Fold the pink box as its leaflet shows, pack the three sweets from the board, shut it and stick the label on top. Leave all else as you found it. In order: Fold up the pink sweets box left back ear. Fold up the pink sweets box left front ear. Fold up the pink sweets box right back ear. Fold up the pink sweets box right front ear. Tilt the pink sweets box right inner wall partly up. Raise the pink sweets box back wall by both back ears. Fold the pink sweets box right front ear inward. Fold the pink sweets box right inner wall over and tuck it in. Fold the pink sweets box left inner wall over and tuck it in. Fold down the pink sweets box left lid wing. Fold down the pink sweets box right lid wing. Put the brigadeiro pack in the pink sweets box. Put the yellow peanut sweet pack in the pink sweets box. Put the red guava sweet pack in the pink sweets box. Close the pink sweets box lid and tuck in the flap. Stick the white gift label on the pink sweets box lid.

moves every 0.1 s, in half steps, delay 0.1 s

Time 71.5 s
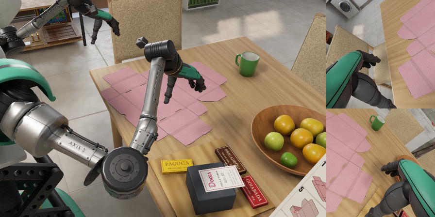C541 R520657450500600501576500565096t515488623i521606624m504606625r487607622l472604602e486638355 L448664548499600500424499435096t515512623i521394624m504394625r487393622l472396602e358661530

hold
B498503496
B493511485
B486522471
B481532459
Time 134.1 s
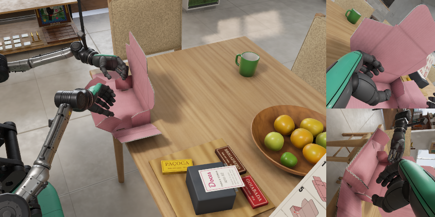C541 R462679454563574524465500593026t515526624i521567625m504568626r488567622l472570609e422661342 L462682507537518409407502463042t515482625i521425626m504425625r487424621l473422610e341685519

Ll493500499
R505518504499500502500 Ll494500500
R513548505498500504500
R515568506498500506500e487524510
R509564504 L500512500l494500500
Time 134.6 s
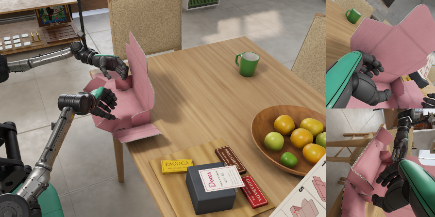C541 R464687455561576523465500594026t515526624i521567625m504568626r488567622l472570609e421663343 L462682507537518409407502463042t515482625i521425626m504425625r487424621l474422609e341686519

R502546501
Ll494499500
hold
Ll494499500
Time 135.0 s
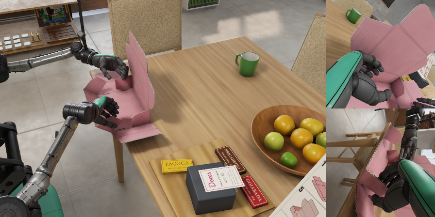C541 R464693455561576523465500593026t515526624i521567625m504568626r488567622l472570609e419665343 L462683507537518409407502462042t515482625i521425626m504425625r487424621l475422609e341686519

Rt500504500i500495500m500494499r500495500l500495500 Ll495499500
Ll495499500
Ri500495500m500495500r500495500l500495500 Ll497498500
Rt500503500i500495500m500496500r500495500l500495500
Rt500503500i500495500m500496500r500495500l500495500 Ll496498500
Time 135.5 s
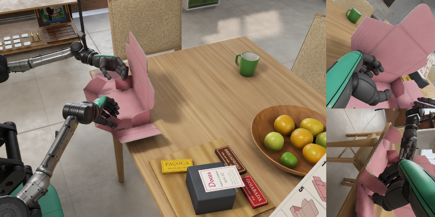C541 R464693455561576523465500593017t515530624i521562625m504562625r488562622l472565609e419665343 L462683507537518409407501462042t515482625i521425626m504425625r487424621l476422609e341686519

Rt500503500i500495500m500495500r500495500l500495500 Ll494499500
Rt500504500i500495500m500495500r500495500l500495500
Rt500504500i500495500m500495500r500495500l500495500
Rt500504500i500494500m500495500r500495500l500494500
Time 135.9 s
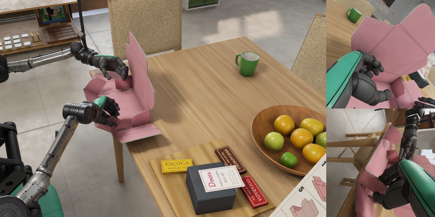C541 R464693455561576523465500593007t515534624i521555626m504556625r488556622l472558609e419665343 L462683507537518409407501462042t515482625i521425626m504425625r487424621l476422609e341686519

Rt500504500m500496500r500496500
Rt500502500i500498499 Ll494498500
R502502501t500505498i500496498m500500499r500495500l500495500
Rt501510496i500493497m500499498 Ll494498501
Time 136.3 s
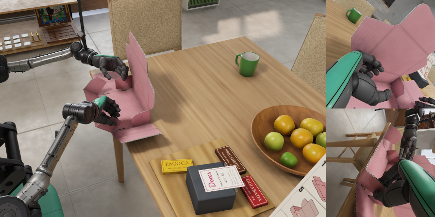C541 R464693455561576523465500594001t515536625i521553626m504551625r488551622l472553609e419665343 L462683507537518409407501462042t515482625i521425626m504425625r487424621l476421609e341686519

Rt501513495i499491496m501498498
R507502505497500507500
R515504511491500522500i499490496
R524506515485500535500
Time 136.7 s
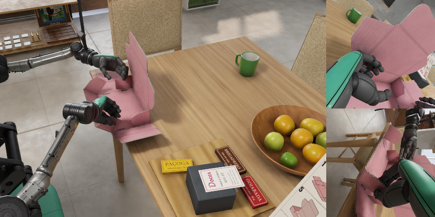C541 R464693455558578522465500594000t515538623i520552625m505551624r488547622l472549609e422665346 L462683507537518409407501462042t515482625i521425626m504425625r487424621l475420609e341686519

R525508513486500540500i500491497
R526514511488500534500 Ll495500500
R528524512491500520500
R528534510496500509500 Ll495500500
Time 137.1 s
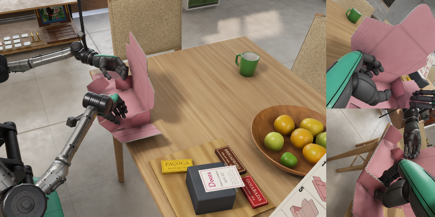C541 R469695458538591514464500593000t515538623i521552626m505551624r488547622l472549609e429666355 L462683507537518409407501462042t515482625i521425626m504425625r487424621l475421609e341686519

R527542509498500504500
R519538506
Rt503511497m500497499 Ll494500500
hold
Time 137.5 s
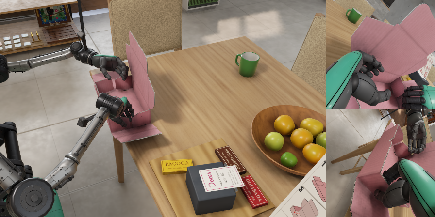C541 R472700459535592514464500593000t514538623i521551625m505551624r488546621l472548609e429667358 L462683507537518409407502462042t515482625i521425626m504425625r487424621l475421609e341686519

hold
Rt504512496r500499500 Ll495501500
L502512501500500496500
L499518502505500483500
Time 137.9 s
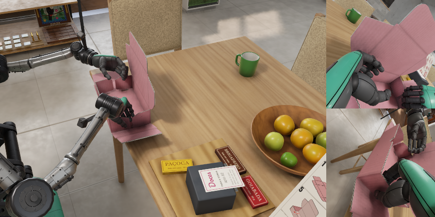C541 R472700459536592514464500593000t514537624i521551625m505551624r488546621l472548609e429667358 L462683507537518409407503463042t515482625i521425626m504425625r487424621l475422609e341686518

L497522501509502473500
L496524500511502468500
L497524501509502467500l495499500
L498524499509502467500e511508470
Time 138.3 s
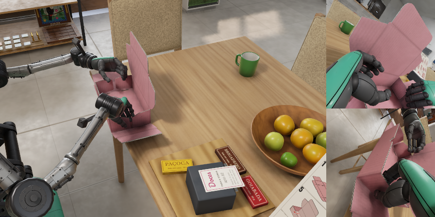C541 R472700459536592514464500593000t515537624i521551625m505551624r488546622l472548609e429667358 L460685507541518410410527465042t515481625i521425626m504425625r487424621l475423609e342689511

Rt505512496l501501500 L498524499511502468500e511504483
L498524499511502468500l495499501e512500492
R504514500t502506498i499496498m500499499l501500500 L499520502506502474500t500495500i500505500m500505500r500505500l495506501e513500495
R504506500t499500500i500499500m500499500l499500500 L502516501502500486500t499495500l497507501e510498498
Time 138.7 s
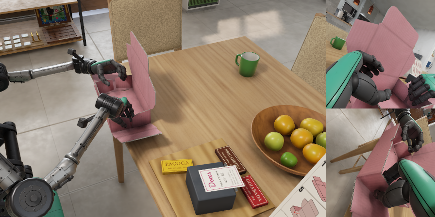C541 R473700459536592514464500593000t515537624i521551625m505551624r488545621l473547609e429667358 L459688507544516411419549469038t519479625i521426626m504426625r487425621l474423609e344689509

R504500500t500499500i500501500m500501500r500501500l499502501 L504514502500500496500i500505500m500505500r500505500e505500498
R504494502t500499500i500502500m500502500r500502500 L504514502t496494498i500504499m500501499
R504490502t500499500i500503500m500503500r500503500l499502500 L502512501498502499500t497483495i500510498m500504499
R504486502t500498499i500503500m500504500r500504500l499503500 L500512500t498480494i500511498m500505499
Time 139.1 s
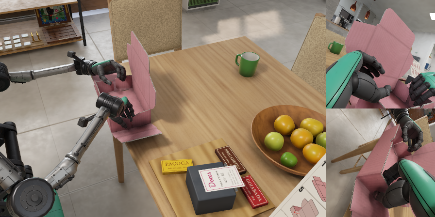C541 R473699459535593513464500593003t515534624i521553625m504552624r488547622l472549609e430667358 L460688507544516412420552470021t519469623i521434625m504430624r487430621l476427609e345689509

R500474500t500492500i500512500m500511501r499513500l499513501 Lt498489497i500506498m500504499
R494452498t500491500i500512500m500512501r500521500l499517501 Lt498502501i500499500m500501500
R493430495502498501500t500494501m500510501l500513500 Lt497510503i500495501
R499418493507498503500t500499500r500509500 Lt497511503i500495502m500498501
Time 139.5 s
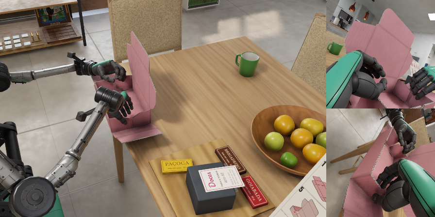C541 R472689459535592514464500593023t515526624i521565625m504564625r488566621l471565610e431664358 L460688507544516412421553470009t518460621i521438624m504434624r487430621l476427609e345689509

R510412487515498506500r500501500l501504499 Lt497511503i500496501
R522414474520496509500t500501500l501503500 Li500497501m500498501
R536430455528494512500 Lt497509502
R550460437532492516500e477500467 Lt497508501i500498500
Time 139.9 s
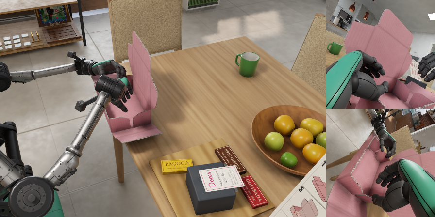C541 R475672454530591528462485591024t515527624i521566626m504566625r488567621l472569609e432660353 L460688507544516411420552470018t518466623i521433625m504432625r487430621l476427609e345689509

R559486421534490517500 Lt497508501
R565500412534490517500
R567510409534488517500t500495500i500505500m500505500r500505500l500505500 Lm500499500
R561528411533484514500t500494500i500506500m500506500r500506500l500506500
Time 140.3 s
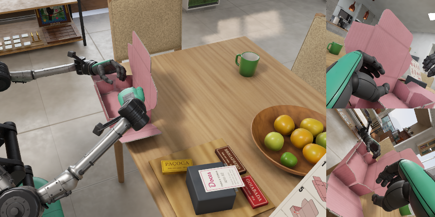C541 R487670437517584552458459581026t515526624i521567626m504567625r488568621l473570609e427662349 L460688507544516411420552470022t518469624i521432625m504432625r487430621l475427609e345689509

R553554416530482512500
R545580423526482511500 Li500499500
R532598444520484509500
R515612474515488506500 Lt497505500
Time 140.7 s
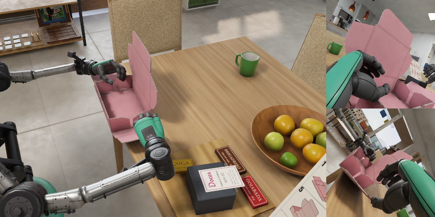C541 R495680424505574567454442567036t515521624i521572626m504572625r488573621l473575609e428665353 L460688507544516411420552470024t518470624i521431625m504431625r487430621l476427609e345689509

R502594494509492504500
R499554502
Lt497505501
R499504502
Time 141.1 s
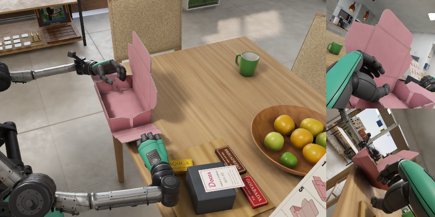C541 R496695422500569572452437561036t515521624i521572626m504572625r488573621l473575609e431667361 L460688507544516411420552470025t518471624i521431625m504431625r487430621l476427609e345689509

R499502502
hold
hold
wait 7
R493494527494500498500
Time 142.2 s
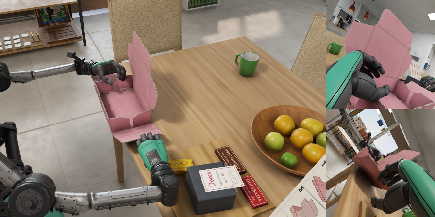C541 R496695422500570572452437561036t515521624i521572626m504572625r488573621l473575609e430667361 L460688507544516411420553470026t517472624i521431625m504431625r487430621l476427609e345689509

R485484552489502495500t500498500i500502500m500502500r500502500l500503500
R478460562487504495500t500492500i500508500m500508500r500508500l500508500
R479440556486506496500t500489500i500511500m500512501r500510500e490496476
R476436562483506495500i500508500m500514501l500506500
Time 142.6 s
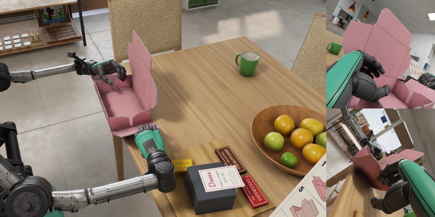C541 R493689431504574567451443566044t515517624i521577626m504575625r488578622l473580610e428668358 L460688507544516411420553470026t517472624i521431625m504431625r487430621l476427609e345689509

R474440567479508493500m500511500l500505500
R472450573478510491500l500503500
R470462572478510491500
R468474576478508491500m500501500
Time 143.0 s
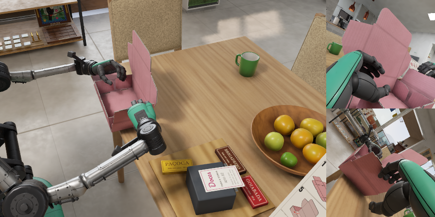C541 R487678444512583554453457577060t515510624i521583626m504587625r488583621l473586609e429666356 L460688507544516411420553470026t517472624i521431625m504431625r487430621l476427609e345689509

R471484575480508491500
R475500570483506493500m500499500
R479516561491504496500m500498500
R481530551496502498500m500498500
